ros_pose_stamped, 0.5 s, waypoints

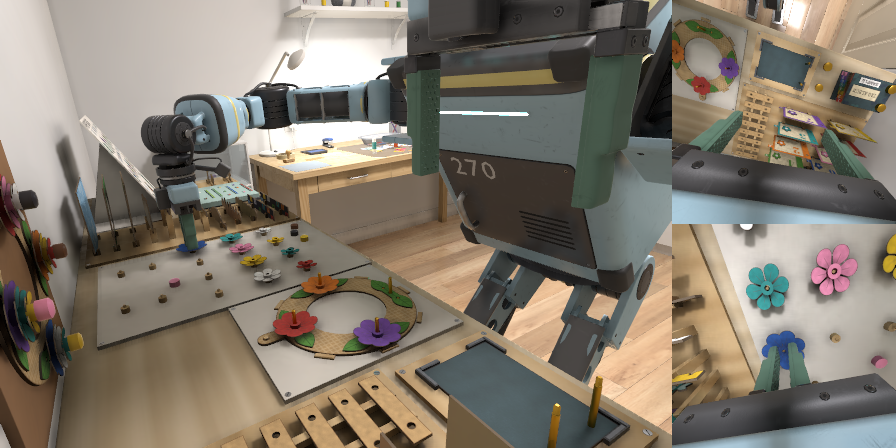R 560 -365 24, 0 0 -100, 7 100 0, 13. L 489 263 240, 0 0 -100, 0 100 0, 110. Base. Camera 713 424 298, -50 -80 -33, -83 55 -7
right_pose: {position: {x: 0.5604, y: -0.3647, z: 0.0238}, orientation: {x: -0.033, y: -0.999, z: -0.001, w: 0.001}}
right_gripper: {position: 0.0134}
left_pose: {position: {x: 0.4892, y: 0.2629, z: 0.2400}, orientation: {x: 0.000, y: 1.000, z: 0.000, w: 0.000}}
left_gripper: {position: 0.1100}
base: {forward: 0.0000, left: 0.0000, turn_left: 0.000}

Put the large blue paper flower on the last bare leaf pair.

right_pose: {position: {x: 0.5565, y: -0.3556, z: 0.0551}, orientation: {x: -0.033, y: -0.999, z: -0.001, w: 0.003}}
right_gripper: {position: 0.0109}
left_pose: {position: {x: 0.4894, y: 0.2628, z: 0.2400}, orientation: {x: 0.000, y: 1.000, z: 0.000, w: 0.000}}
base: {forward: -0.0001, left: -0.0002, turn_left: 0.000}
